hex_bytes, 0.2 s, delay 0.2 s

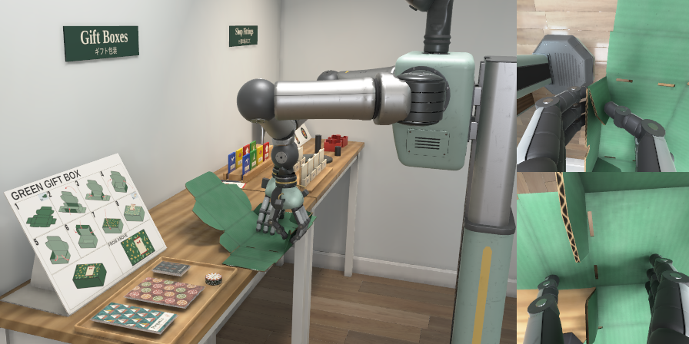R 59 610 1722, -13 99 2, -36 -2 -93, 126, tips 0 -77 145, 23 75 146, 0 74 147, -23 74 147. L 95 585 1534, 7 100 -4, -93 8 36, 14, tips 0 11 139, 23 -20 144, 0 -20 145, -23 -20 145. Base. Camera 1408, 0 25 97, 100 -2 0

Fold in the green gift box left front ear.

80080080080080080010F8008008008007F18038008008008008008007EE7F380F7F580980CFB48007D27F78008317F88008337FF8008337FF800800800
